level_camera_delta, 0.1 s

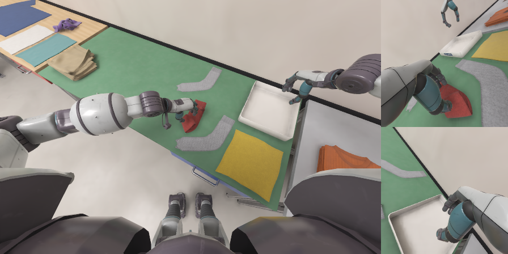R 480 488 424, 0 100 1, -1 -1 100, 55, tips 21 20 153, 30 96 155, 6 96 154. L -13 605 376, 15 98 10, -80 18 -57, 50, tips 21 -23 153, 30 -93 155, 6 -94 155. Base. Head 0 63. Camera 1514, 0 89 45, 100 0 0

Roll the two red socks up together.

R500500500500500500501t500500500i500500500m500500500 L492501495503502495509t501506500i500495500m500495500 B500500500
